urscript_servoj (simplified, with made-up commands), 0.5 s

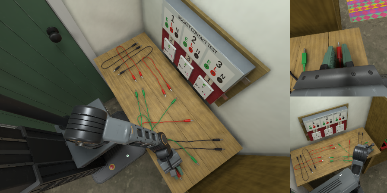R joints 42 23 127 69 -43 147, 322 -403 783, -1 -86 -51, -100 1 1, 21. Torso joints 314. Base. Camera 294 -270 1541, 15 33 -93, 82 -56 -7
servoj([0.7407, 0.4049, 2.2096, 1.2103, -0.7558, 2.5575])
rq_move(199)
set_torso([0.314])
set_base([0.000, 0.000, 0.0000])

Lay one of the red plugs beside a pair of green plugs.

servoj([0.7258, 0.2781, 2.2431, 1.2511, -0.6559, 2.4103])
